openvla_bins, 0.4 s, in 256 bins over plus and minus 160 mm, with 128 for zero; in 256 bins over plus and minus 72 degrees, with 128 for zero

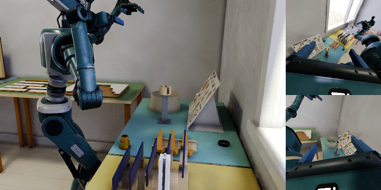R -142 -293 1124, 47 -2 88, 86 -23 -46, 110. L -56 -530 1649, 40 54 -74, -91 14 -39, 110. Base. Camera 553, 1 -96 -27

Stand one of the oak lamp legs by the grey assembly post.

128 128 128 128 128 128 255 128 128 128 128 128 128 255 151 94 145
